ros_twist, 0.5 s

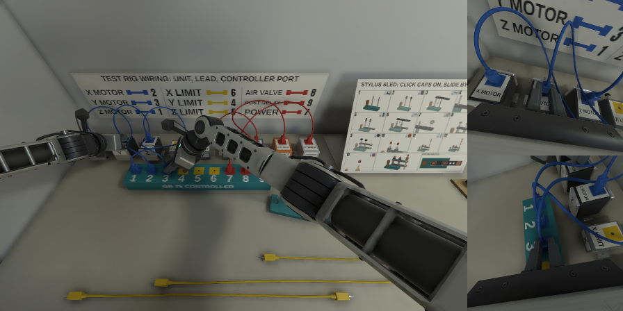R 489 203 62, -3 68 -73, 100 2 -2, 13. L 610 398 75, 81 0 -59, 0 -100 0, 14. Base. Head 0 48. Camera 118 -1 530, 67 0 -74, 0 -100 0

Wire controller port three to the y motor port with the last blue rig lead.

right_twist: {linear: {x: 0.000, y: 0.000, z: -0.003}, angular: {x: -0.01, y: 0.00, z: 0.00}}
right_gripper: {position: 0.026}
left_twist: {linear: {x: 0.000, y: 0.000, z: -0.002}, angular: {x: 0.00, y: 0.00, z: 0.00}}
left_gripper: {position: 0.026}
cmd_vel: {linear: {x: 0.000, y: 0.000}, angular: {z: 0.000}}
head: {pan: 0.00, tilt: 0.00}
